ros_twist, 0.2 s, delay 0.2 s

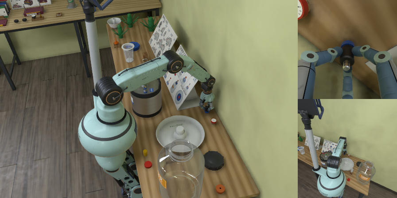R 617 165 47, 7 0 -100, -31 95 -2, 20, tips 0 -18 146, 16 9 146, -16 9 146. Base. Camera 15 -1169 1460, 11 73 -67, 98 -21 -6

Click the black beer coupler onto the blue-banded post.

twist: {linear: {x: 0.000, y: 0.002, z: 0.219}, angular: {x: 0.00, y: 0.00, z: 0.00}}
gripper: {position: 0.005}
thumb: {thumb_x: 0.000, thumb_y: 0.000, thumb_z: 0.000}
index: {index_x: 0.000, index_y: 0.000, index_z: 0.000}
middle: {middle_x: 0.000, middle_y: 0.000, middle_z: 0.000}
cmd_vel: {linear: {x: 0.000, y: 0.000}, angular: {z: 0.00}}
